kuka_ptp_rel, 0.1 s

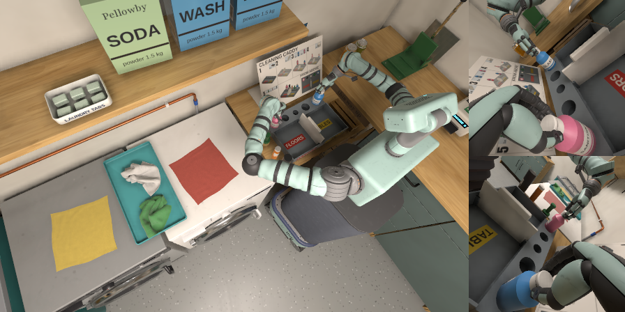R joints 37 51 -20 101 118 -99 -13, 456 -215 138, 1 1 -100, 17 99 1, 20, tips 12 22 104, 16 55 105, 4 56 105. L joints 64 50 -57 98 111 -69 -8, 475 79 138, 0 -1 -100, -18 98 -1, 20, tips 13 -23 104, 17 -55 105, 4 -56 105. Torso joints 302. Base. Camera 71 708 1234, 29 -26 -92, -58 -81 4

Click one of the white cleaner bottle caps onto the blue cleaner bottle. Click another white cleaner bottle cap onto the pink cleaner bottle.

R: PTP_REL {A1 -0.06, A2 -0.12, A3 -0.04, A4 -0.15, A5 -0.14, A6 0.06, A7 -0.17}
R: GRIP(5.4)
L: PTP_REL {A1 -0.13, A2 -0.10, A3 -0.02, A4 -0.17, A5 -0.08, A6 0.07, A7 -0.20}
L: GRIP(5.2)
